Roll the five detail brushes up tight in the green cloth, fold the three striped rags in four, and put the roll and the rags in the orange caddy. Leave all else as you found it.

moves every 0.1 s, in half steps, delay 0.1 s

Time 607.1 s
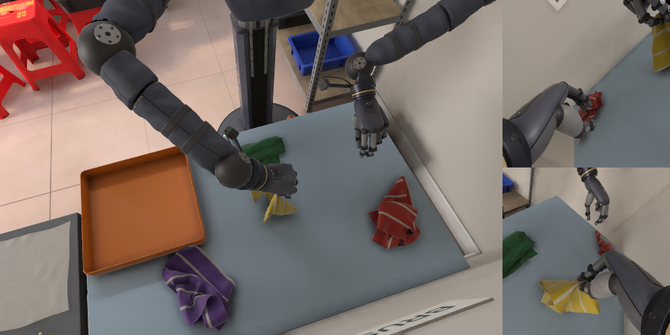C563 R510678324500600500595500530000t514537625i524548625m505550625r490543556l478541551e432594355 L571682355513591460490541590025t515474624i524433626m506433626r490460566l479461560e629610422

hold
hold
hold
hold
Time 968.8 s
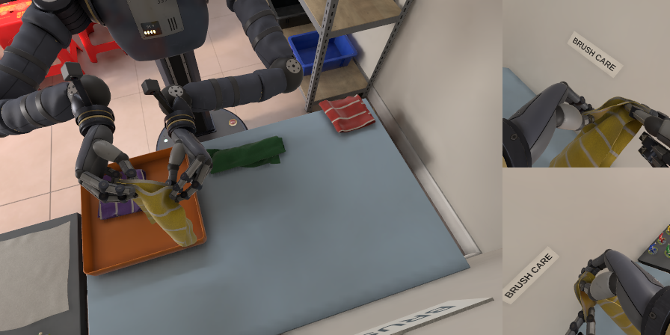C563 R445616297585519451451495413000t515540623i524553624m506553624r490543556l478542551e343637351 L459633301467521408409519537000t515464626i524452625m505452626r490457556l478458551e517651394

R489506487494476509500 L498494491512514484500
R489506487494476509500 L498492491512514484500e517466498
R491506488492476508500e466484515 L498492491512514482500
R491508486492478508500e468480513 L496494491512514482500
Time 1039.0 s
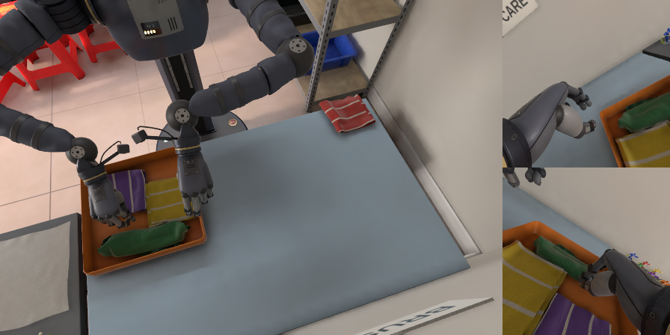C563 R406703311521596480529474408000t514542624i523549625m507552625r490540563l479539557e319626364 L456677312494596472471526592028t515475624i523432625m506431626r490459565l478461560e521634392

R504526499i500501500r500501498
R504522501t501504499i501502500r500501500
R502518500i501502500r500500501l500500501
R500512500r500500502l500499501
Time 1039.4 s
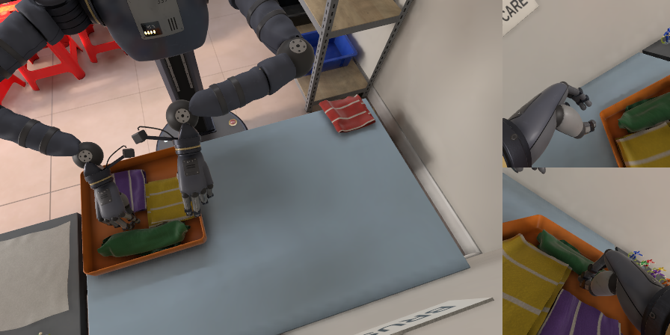C563 R407709311522596480529474408000t514542625i523549625m507552625r490541561l479540555e321629362 L456677312494596472471526592028t515475624i523432625m506431626r490459565l478461560e521635392

R500506500l500499501
R500502500
Rl500500501
hold
hold
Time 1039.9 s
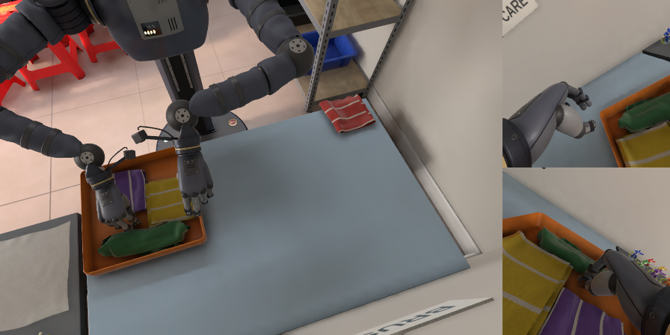C563 R407710310522596480529474408000t514542625i524549625m507552625r490541563l479539557e322630362 L456677312494596472471526592028t515475624i523432625m506431626r490459565l478461560e521635392

hold
Rt500503499
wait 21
Ri500501500
hold
hold
hold
hold
hold
hold
hold
hold
Rt501504498
Ri501502500
hold
Rt501505498m500498499l500500499
R502500499498500500500i500501499r500500499
R503500497496500499500r500500498l500500498
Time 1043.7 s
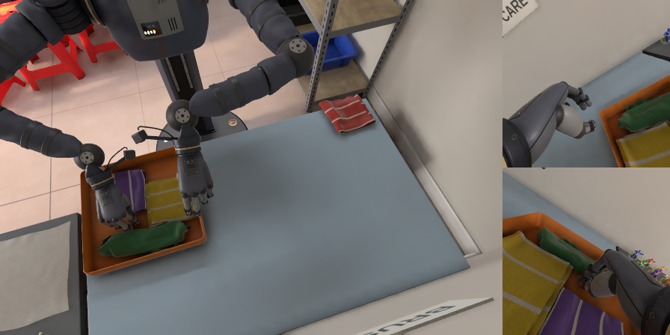C563 R407710310522596480529474408000t514542624i524549625m507552625r490541563l478540557e322630362 L456677312494596472471526592028t515475624i523432625m506431626r490459565l478461560e521635392

R503500495494500499500
R504500493490500498500
R504500493488500497500
R504500493490500498500i501502500
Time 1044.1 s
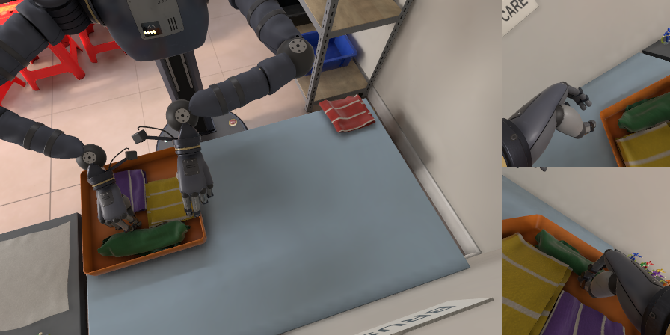C563 R407710309523594475529469409000t514542624i523549625m507552625r490541561l478540555e322632362 L456677312494596472471526592028t515475624i523432625m506431626r490459565l478461560e521635392

R504500491490500498500t501509498i500500499m499497499
R504500491489500495500t502515495i499497498m499495497r499501499l501501499
R504500493491500496500t502518494i498496497m499493496r500501498l501501498
R504498491490502498500t503518494i498495497r500500497l501501498
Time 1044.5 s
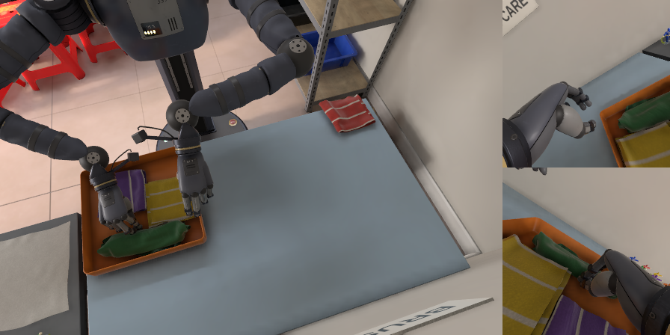C563 R408710307525591468528461412000t514543624i523548625m506551625r490541561l479540555e322635362 L456677312494596472471526592028t515475624i523432625m506431626r490459565l478461560e521635392

R504500491490502498500m500494497r500501497l500501498
R504502491492500498500t503517494i499495497l500500498
R502500490r499501498l500501498
R504500491498500500500m499493497r500501498
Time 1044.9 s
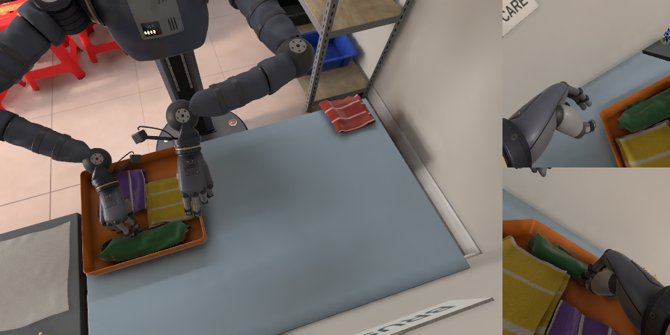C563 R409710304526589462527456415000t514544625i523548625m507551625r490542558l479541552e323637362 L456677312494596472471526592028t515475624i523432625m506431626r490459565l478461560e521635392

R505500489t503518494l500501499
R505500489r500501499
R505498489e508494494
R504500491m499492496e510494492
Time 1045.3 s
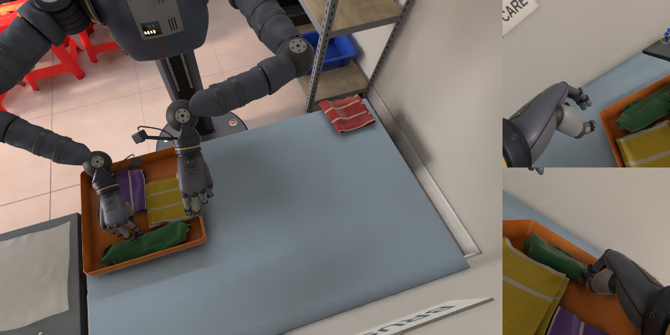C563 R410710302526589461527455415000t514544625i524548625m507552625r490543556l478542551e324638361 L456677312494596472471526592028t515475624i523432625m506431626r490459565l478461560e521635392

R504500491t503519493i498493497m499490496
R504500493
R504500493t503520493
Ri497493497
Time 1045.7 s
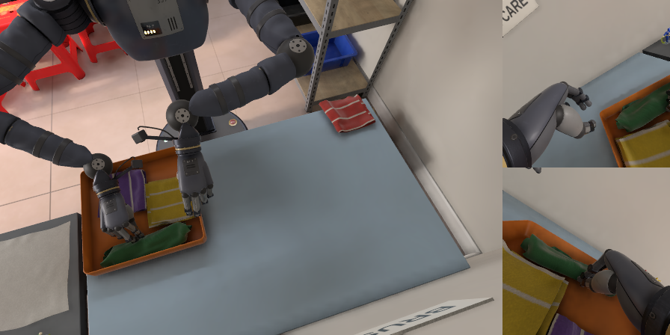C563 R411710300526589461527455415000t514544625i524548625m507550626r490543556l478542551e326637360 L456677312494596472471526592028t515475624i523432625m506431626r490459565l478461560e521634392

hold
R500500498
hold
hold
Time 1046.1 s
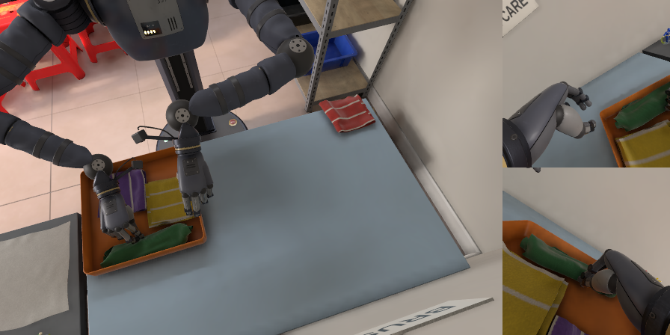C563 R411710300526589461527455415000t514544625i523548625m507550626r490543556l478542551e326637360 L456677312494596472471526592028t515475624i523432625m506431626r490459565l478461560e521634392

hold
hold
hold
hold
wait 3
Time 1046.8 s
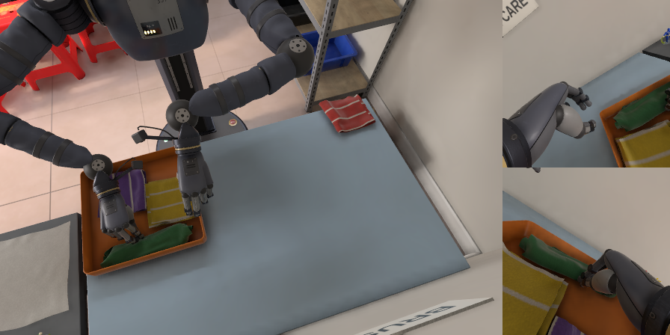C563 R411710300526589461527455415000t514544625i523548625m507550626r490543556l478542551e326637360 L456677312494596472471526592028t515475624i523432625m506431626r490459565l478461560e521634392

hold
hold
hold
hold
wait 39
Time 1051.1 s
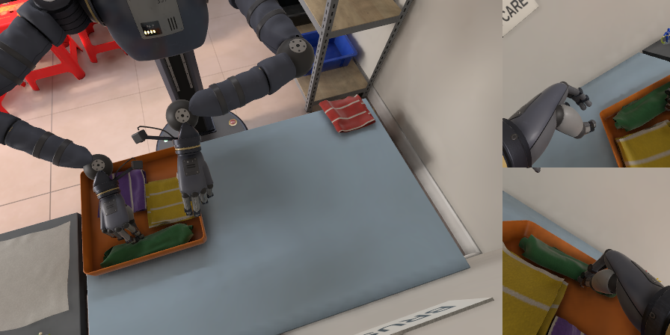C563 R411710300526589461527455415000t514544625i524548625m507550626r490543556l478542551e326637360 L456677312494596472471526592028t515475624i523432625m506431626r490459565l478461560e521634392

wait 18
R500500502
R499500504 L502500500
R499498506 L503500503
R498496510 L505502503
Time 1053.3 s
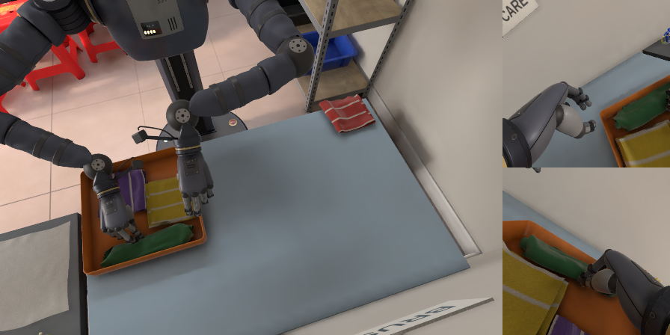C563 R411710300526589461527455415000t514544625i524548625m507551626r490543556l478542551e326637360 L456677312494596472471526592028t515475624i523432625m506431626r490459565l478461560e521634392

R497492514 L510502502
R496490516 L514502503498502500500t500505500i500496500m500496500
R500480516499502498500 L519502506496506501500t500506500i500494500m500494500
R506470520497502497500 L524504512493508503500
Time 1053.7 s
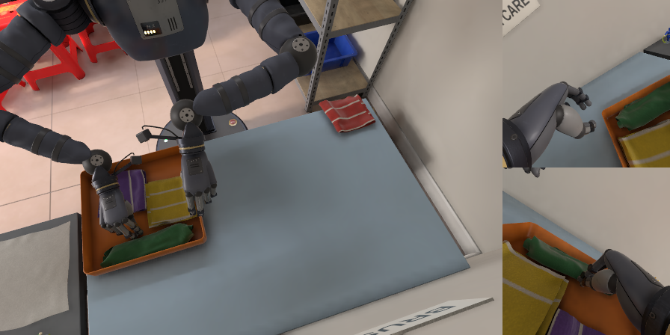C563 R410708303526588461526455415000t514544625i524548625m507551626r490543556l478542551e324636361 L458678313494595471472527592032t515477624i524430625m506429626r490459565l478461560e523635393

R513458522495504497500 L532504513489510504500
R517448522495506495500t501499499i500502500m500500499r500499502l501499502e499484498 L537506517487514505500
R523444526493506494500t501498499i501503501m499501500r500498505l501498504 L543506520484516507500
R531444528493506494500i501505502r500499503l501499503 L545506521484518507500
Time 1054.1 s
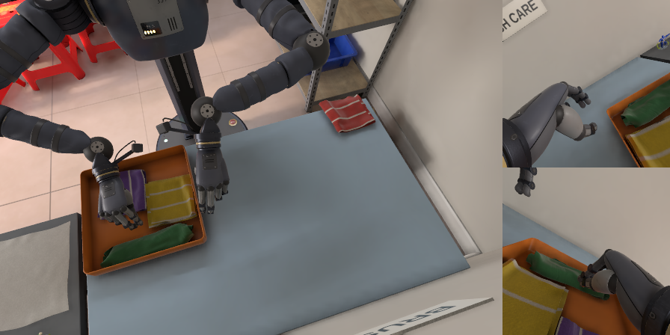C563 R413698307528586457522451416000t514543625i524549625m507551626r490542557l478541552e323634362 L465678316488592463479534592040t515480624i524426625m507425626r490459565l478461560e532637400

R538450529494506492500t501494499i502509502m500506500 L542506522482518506500e552512561
R544462531492508492500t501484500i502515501m500515500r500500502l500500502 L540506522483518504500e546510560
R554476535492508492500t500478499i501519500m500518499 L536508523485516505500e540512558
R561488537492508492500t500482500i499517500m500518500r500497504 L534508522487516505500
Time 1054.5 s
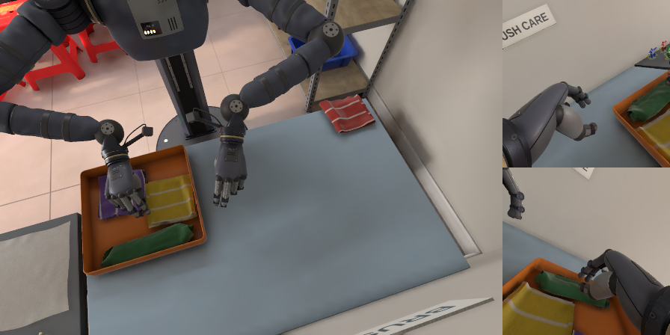C563 R422688314530582450514445418012t515533625i526560627m506561626r490542561l479540555e327635359 L474680320479586454490545589040t515480624i524426625m506425626r490459565l478461560e543640413

R565494538492508492500t500490500i498511499m500510500r500498504l500500502e573532470 L534510522487516505500
R567498540492508492500e582534472 L531510524485516505500
R567498540491508494500t500499500l500500502e587536477 L531508524485514505500
R569498540489508493500r500501501e588542483 L532508522487514505500
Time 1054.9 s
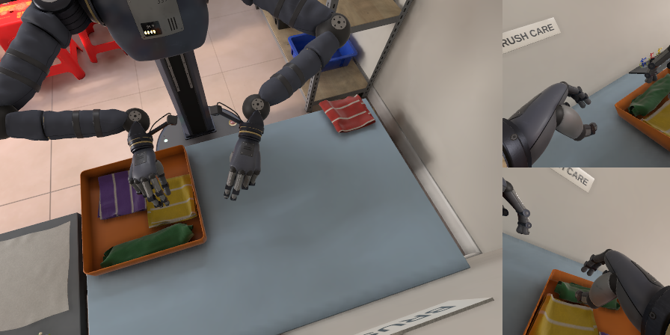C563 R436687322531577444506439421040t515519624i524574626m506574626r490539565l478540557e342641352 L481681325471580448499554584040t515480624i524426625m506425626r490459565l478461560e550643426

R569496539490508491500r500501501e591540490 L530510521486514507500
R567498538492508492500l500499501e591540498 L530510521486514507500
R567498540492508492500e589538504 L532510522487516505500
R565498540492508492500e588534508 L530508521485516505500
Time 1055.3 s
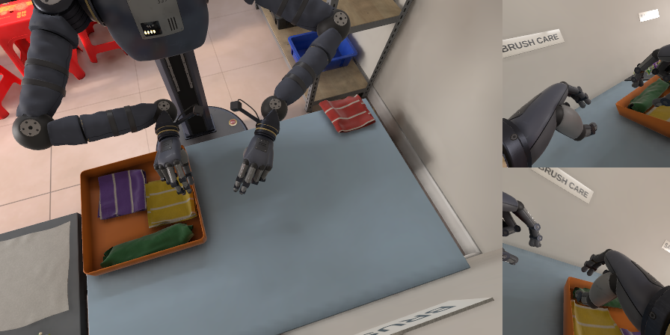C563 R451686330532570437498434425040t515519624i524574626m506574626r490540566l478540559e361650350 L487683329461573444505562578040t515480624i524426625m506425626r490459565l478461560e553649438

R560498534492508492500e582528511 L526508520487514503500
R551498530493506494500l501500501 L525508518489510504500
R538498523495504495500 L518506512491508502500
R525498516497504497500e529522515 L510506509496506501500
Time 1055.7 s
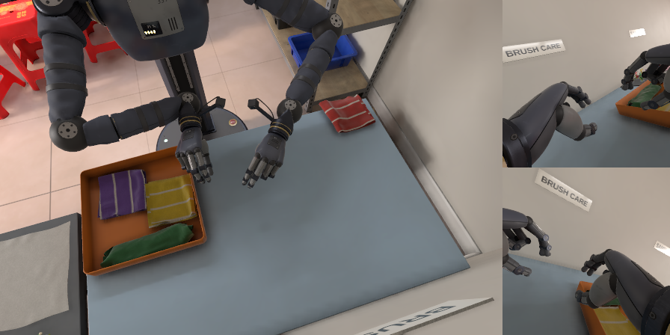C563 R464685337532565431490430429040t515519624i524574626m506574626r490540566l479539559e379656352 L493685333454567442510569571040t515480624i524426625m506425626r490459565l478461560e552659449

R513500507e511522513 L505500503498502501500
Re500518510
R500500500
R500500500
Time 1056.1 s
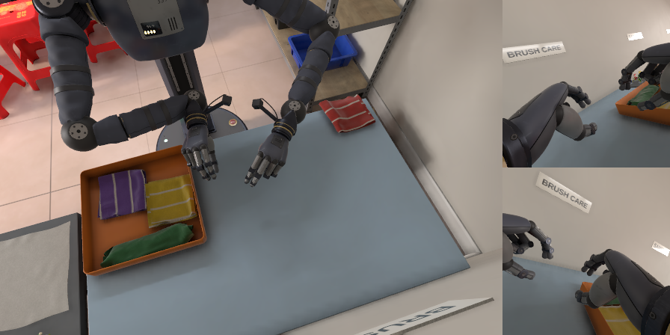C563 R466685339531564430489429430040t515519624i524574626m506574626r490540566l479539560e382661355 L494685334453566441511571570040t515480624i524426625m506425626r490459565l478461560e550662452

hold
hold
B499500499
B494500492
B483500479
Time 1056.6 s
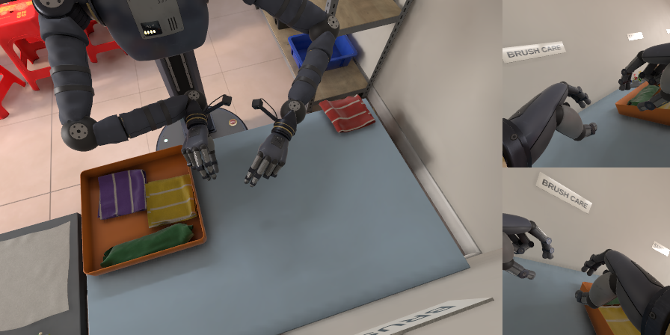C563 R466685339531564430489429430040t515519624i524574626m506574626r490540566l479539560e382661355 L493685334453566441511571570040t515480624i524426625m506425626r490459565l478461560e550662452

R496498501 B471501463
L495496505 B460502449
L493496504498502500500 B451503440
R497498503 B445503434
